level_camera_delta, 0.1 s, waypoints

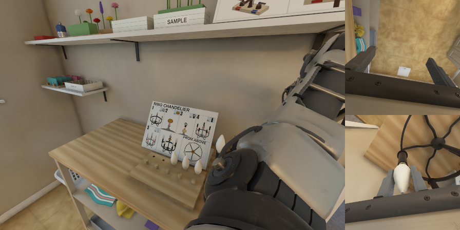R 458 333 487, 0 100 0, -90 0 -44, 33. L -347 59 17, 0 100 0, -47 0 -88, 110. Base. Head -62 24. Camera 1386, 0 41 91, 100 0 0

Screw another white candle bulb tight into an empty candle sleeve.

R499501499499571501497 L500500500 B500500500 E501500
